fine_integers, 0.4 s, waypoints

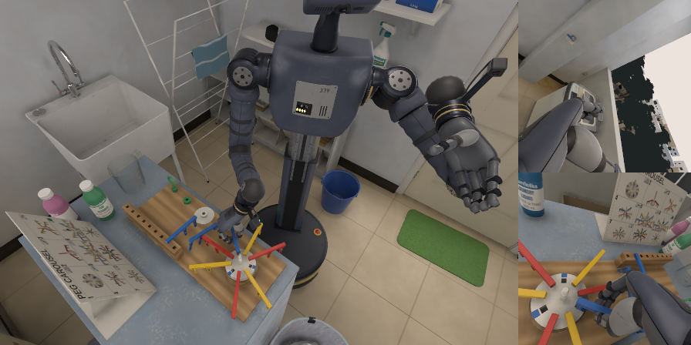R 444 -183 125, 4 19 -98, 41 -90 -16, 7, tips 15 35 124, 25 56 125, 7 57 125, -10 43 56, -22 41 51. L 515 247 656, 85 -52 4, -50 -80 34, 96, tips 15 12 123, 21 -106 124, 4 -106 125, -13 -107 122, -28 -104 102. Base. Camera 877 -25 1003, -64 -12 -76, -21 98 2
44440,-18327,12521,-28921,-6120,-1140,653,1513,3512,12427,2474,5605,12537,735,5727,12504,-989,4269,5621,-2169,4136,5103,51543,24679,65648,18246,-1867,17176,9600,1503,1197,12309,2112,-10564,12424,398,-10617,12530,-1256,-10691,12154,-2816,-10436,10223,0,0,0

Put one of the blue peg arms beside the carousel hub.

44677,-18482,11721,-28903,-5126,-1134,0,1913,5613,11526,2150,4501,12152,580,4737,11975,-1011,4214,5563,-2101,4048,5186,51535,24752,65719,18246,-1869,17177,9600,1502,1196,12309,2112,-10563,12425,398,-10616,12531,-1257,-10692,12153,-2816,-10435,10223,12,-5,1
